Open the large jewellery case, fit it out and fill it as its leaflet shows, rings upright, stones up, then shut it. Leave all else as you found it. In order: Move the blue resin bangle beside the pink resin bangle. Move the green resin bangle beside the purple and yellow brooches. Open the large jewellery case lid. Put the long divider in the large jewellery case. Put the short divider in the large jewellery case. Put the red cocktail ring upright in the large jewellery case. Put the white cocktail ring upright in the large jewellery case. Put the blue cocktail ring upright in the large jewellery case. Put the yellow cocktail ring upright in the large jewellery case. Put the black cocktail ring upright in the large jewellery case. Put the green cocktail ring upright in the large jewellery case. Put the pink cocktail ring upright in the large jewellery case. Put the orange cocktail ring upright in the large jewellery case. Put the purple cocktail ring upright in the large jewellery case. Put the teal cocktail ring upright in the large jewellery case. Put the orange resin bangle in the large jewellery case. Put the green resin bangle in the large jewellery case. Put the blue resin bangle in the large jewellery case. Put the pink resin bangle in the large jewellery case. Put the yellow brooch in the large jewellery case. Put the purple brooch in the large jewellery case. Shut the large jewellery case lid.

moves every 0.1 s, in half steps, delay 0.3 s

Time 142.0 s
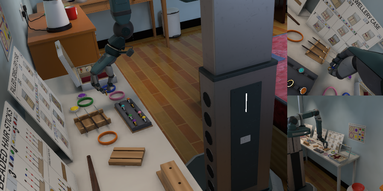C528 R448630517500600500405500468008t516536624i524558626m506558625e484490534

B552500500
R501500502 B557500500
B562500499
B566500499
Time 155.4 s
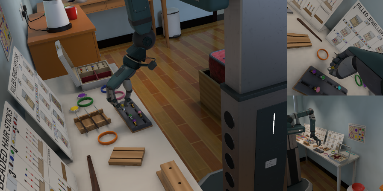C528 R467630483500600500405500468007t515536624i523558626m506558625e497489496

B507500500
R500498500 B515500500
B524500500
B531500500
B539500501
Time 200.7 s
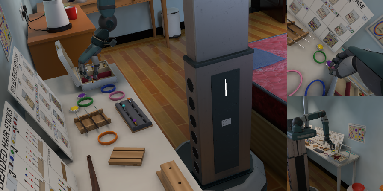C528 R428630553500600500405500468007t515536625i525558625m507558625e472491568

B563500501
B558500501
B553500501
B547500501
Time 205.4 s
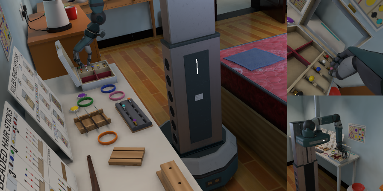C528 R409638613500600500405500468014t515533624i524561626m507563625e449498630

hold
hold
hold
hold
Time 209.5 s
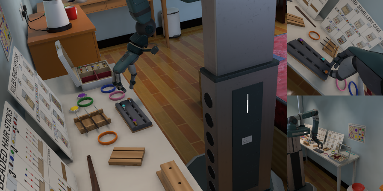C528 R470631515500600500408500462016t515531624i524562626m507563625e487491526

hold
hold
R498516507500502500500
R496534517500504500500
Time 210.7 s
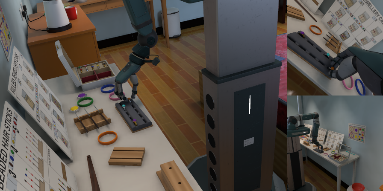C528 R469642516500600500406500465016t515531624i524562626m507563625e485502526

hold
Rm500495500
Rt501503499i500498499m500499499
hold
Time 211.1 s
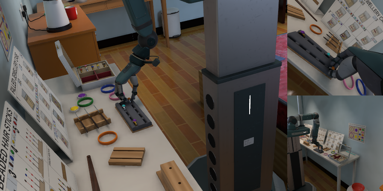C528 R469643516500600500406500465012t515533624i524560626m507561625e485502526

Rt500503499i500498499m500499499
hold
hold
R501490502
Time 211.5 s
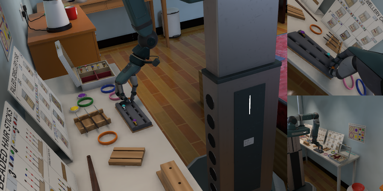C528 R469643516500600500406500465008t515536624i524558625m507559625e485502526

R501478502
R500466500
R500460500
R502460499
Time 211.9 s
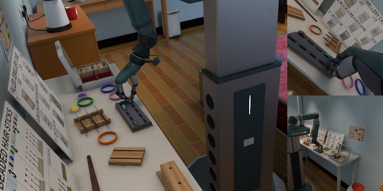C528 R469641516500600500406500465007t515536624i524557625m507559625e485502526

R500466500
R500480500
hold
hold
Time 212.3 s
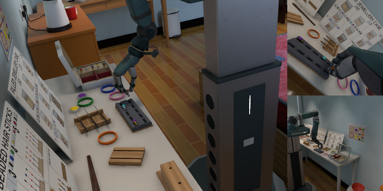C528 R469633516500600500406500465007t515536624i524557625m507559625e486494526

hold
R477498496500502500500
R454496492
R434494490500504500500
R425494489
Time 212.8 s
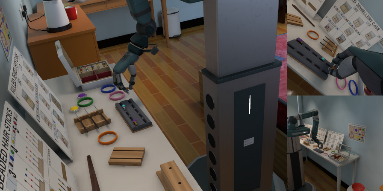C528 R469631516500600500406500465007t515536624i524557625m507559625e487491527

R434496492500504500500
R455496494
R477498496
hold
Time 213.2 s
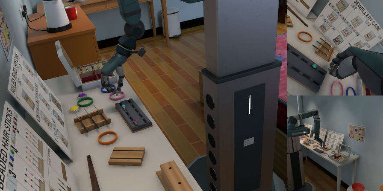C528 R456630514500600500406500467007t515536624i524557625m507559625e486490529

hold
hold
hold
hold
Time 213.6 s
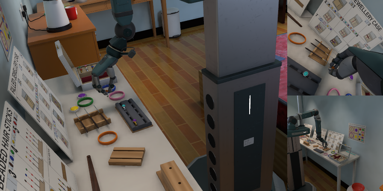C528 R450630513500600500405500468007t515536624i524557625m507559625e486490529

B505500500
B513500500
B523500499
B532500499
B541500499
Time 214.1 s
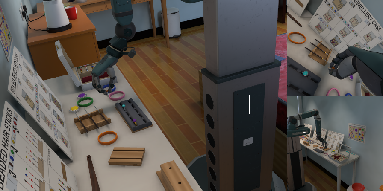C528 R450630514500600500405500468007t515536624i524557625m507559625e486490530

B549500499
B555500499
B560500499
B564500499
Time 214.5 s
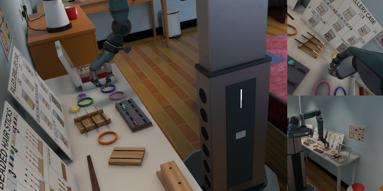C528 R445630529500600500405500468007t515536624i524557625m507559625e481490543

B568500499
B569500499
B569500499
B568500499
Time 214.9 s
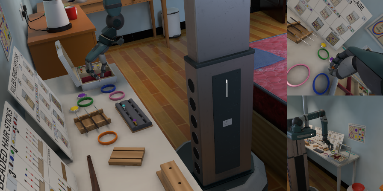C528 R436630555500600500405500469007t515536624i524557625m507559625e473490567

B566500499
B561500498
B556500498
B550500499
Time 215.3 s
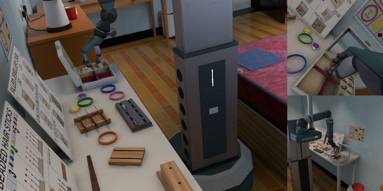C528 R426630583500600500405500469007t515536624i524557625m507559625e463490596

B543500500
B535500499
B526500499
B516500500
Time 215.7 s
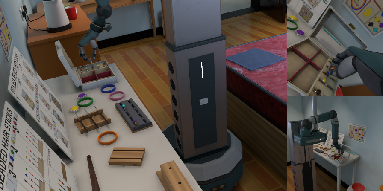C528 R418630606500600500405500469007t515536624i524557625m507559625e455490620

B507500500
hold
hold
hold
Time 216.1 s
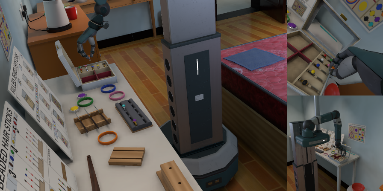C528 R415630616500600500405500469007t515536624i524557625m507559625e451490631

hold
R503516497t501504499m500498500
R505532491500498500500t501505499i499498500
R503534492
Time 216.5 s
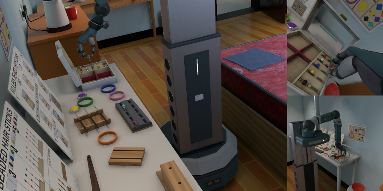C528 R415630616500600500405500469007t515536624i524557625m507559625e451490631

R503530497m500497499
R502524499i499497499
R503518501
R500514500
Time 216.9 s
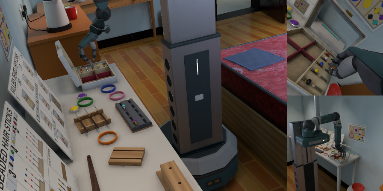C528 R416636615500600500405500469007t515536624i524557626m507559625e450495630

R500512500
hold
hold
hold
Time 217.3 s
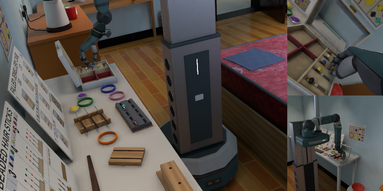C528 R416640615500600500405500469006t515536624i523557625m507558625e450499630

Rt500503499i500499499m500499499
Rt501500500i500499500m500499500
Rt500498500i500502500m500502500
Rt500496500i500504500m500504500
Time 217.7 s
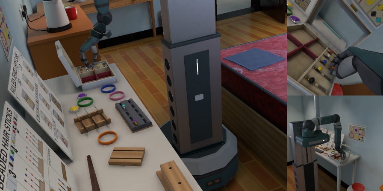C528 R416641615500600500405500469006t515536624i523557625m507558625e450500630

Rt500497500
hold
hold
Rm500502501
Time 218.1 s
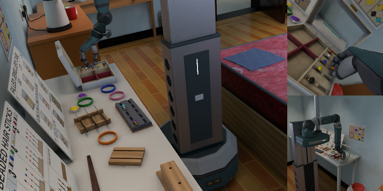C528 R416641615500600500405500469011t515533624i524559625m507560625e450500630

Rm500502501
Rm500502501
R500496500
R500488500
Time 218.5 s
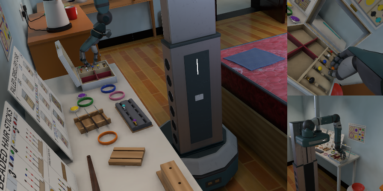C528 R416641615500600500405500469014t515532624i524561625m507561625e450500630

R500474500
R500460500m500499500
R502456499
R500462500
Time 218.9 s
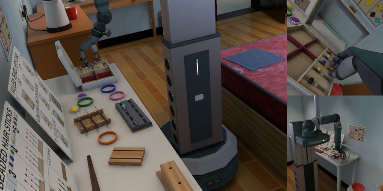C528 R416639615500600500405500469015t515532624i524561625m507563626e450499630

R500474500i500501500
R500488500
hold
hold
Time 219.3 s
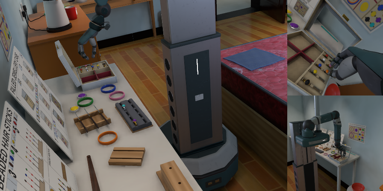C528 R416630615500600500405500469014t515532624i524561625m507562626e451491630

hold
hold
R517500500500498500500t500499500m500501500
R533502497500496500500
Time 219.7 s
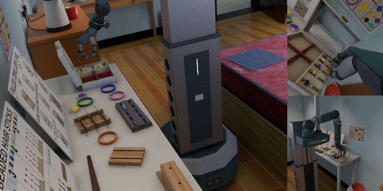C528 R416630615500600500405500469015t515532624i524562625m507562626e452489631

R546506497500496500500
R551508497500494500500
R544506497
R532504498500496500500
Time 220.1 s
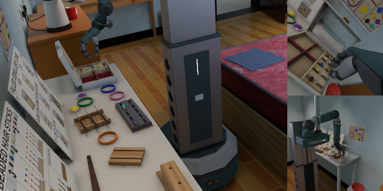C528 R421630614500600500406500467016t515531624i524562625m507562626e452489630

R516502498
R506500500
hold
hold
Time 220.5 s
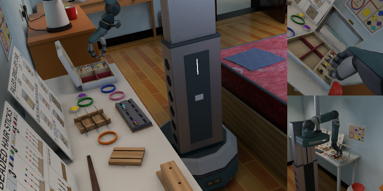C528 R429631614500600500407500464016t515531624i524562625m507563626e453490627

B498500500
B493500500
B486500500
B478500500
B471500500
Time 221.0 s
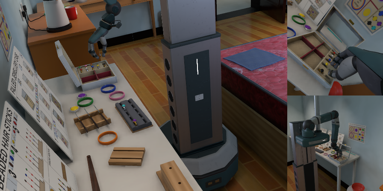C528 R429631614500600500407500464016t515531624i524562625m507563626e453490627

B463500501
B457500501
B451500501
B447500501
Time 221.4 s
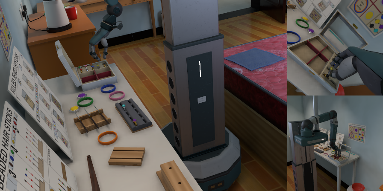C528 R432631605500600500407500464016t515531624i524562625m507563626e456490618

B441500501
B437500501
B434500501
B431500501
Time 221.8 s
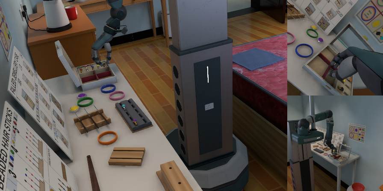C528 R439631586500600500407500464016t515531624i524562625m507563626e462490599

B429500501
B429500501
B429500501
B429500501
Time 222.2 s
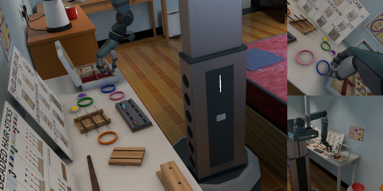C528 R448631558500600500407500463016t515531624i524562625m507563626e471490571

B430500501
R502500499 B433500501
B436500501
B440500501
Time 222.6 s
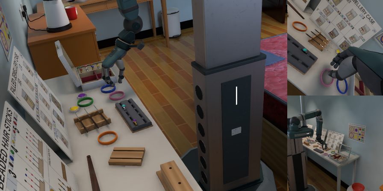C528 R458631529500600500407500463016t515531624i524562625m507563626e481490542

B444500501
B450500501
B455500501
B462500501
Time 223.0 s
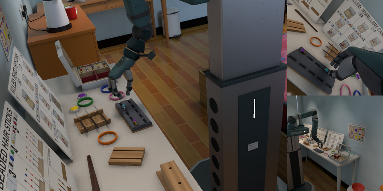C528 R467631502500600500407500463016t515531624i524562625m507563626e491490515

B469500501
B476500500
B483500500
B491500500
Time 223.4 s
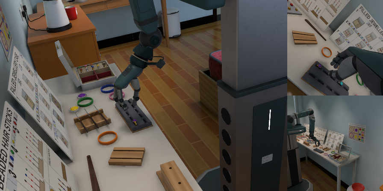C528 R474631482500600500407500463016t515531624i524562625m507563626e497490496

hold
hold
R498518505
R498536507500502500500
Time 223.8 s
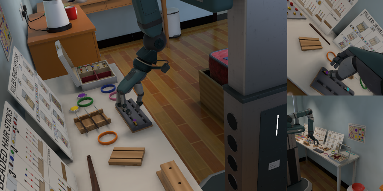C528 R477631475500600500407500462016t515531624i524562625m507563626e500490488

R498542507
R498540505500502500500
R501534502
R503524501
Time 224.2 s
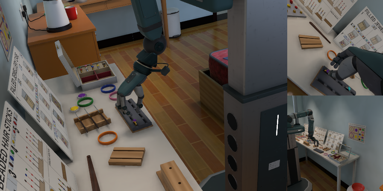C528 R476635476500600500407500463016t515531624i524562625m507563626e499494489

hold
hold
R500500500
R500500500
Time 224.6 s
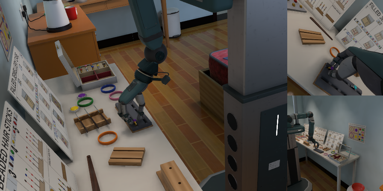C528 R476642476500600500407500464016t515531624i524562625m507563626e497501489

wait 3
R501498497
hold
R500500500
hold
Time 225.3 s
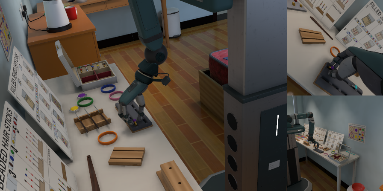C528 R476643476500600500407500464016t515531624i524562625m507563626e497502489

hold
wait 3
Rt500505500i500496500m500495500
hold
Rt500503500i500498500m500498499
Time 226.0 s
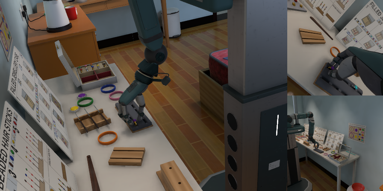C528 R476643476500600500407500464016t515531624i524562625m507563626e497502489

Rt500503499i500499500m500498499
Ri500499500
hold
hold
